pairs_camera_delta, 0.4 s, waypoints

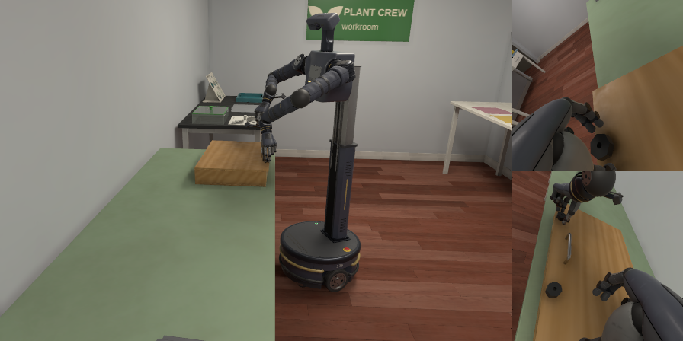R 45 -284 2515, -2 94 33, -54 27 -80, 61, tips 15 9 125, 23 85 126, 6 85 125, -10 40 66, -21 39 60. L 51 -66 2213, -2 94 33, -20 -33 92, 52, tips 15 -13 124, 24 -80 125, 6 -80 125, -10 -40 66, -21 -40 59. Base. Camera 1588, 2 -94 -33

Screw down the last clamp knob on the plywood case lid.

R: position x=+0 y=+0 z=+0 grip=+1 thumb thumb_x=+0 thumb_y=+0 thumb_z=+0 index index_x=+0 index_y=+0 index_z=+0 middle middle_x=+0 middle_y=+0 middle_z=+0 ring ring_x=+0 ring_y=+0 ring_z=-1 little little_x=+0 little_y=+0 little_z=+0 | L: position x=+0 y=+0 z=+0 rotation rx=+0.6 ry=-34.3 rz=-12.2 grip=+1 thumb thumb_x=+0 thumb_y=+0 thumb_z=+0 middle middle_x=+0 middle_y=+0 middle_z=+0 ring ring_x=+0 ring_y=+0 ring_z=+0 little little_x=+0 little_y=+0 little_z=-1 | base forward=+0 left=+0 turn_left=+0.0
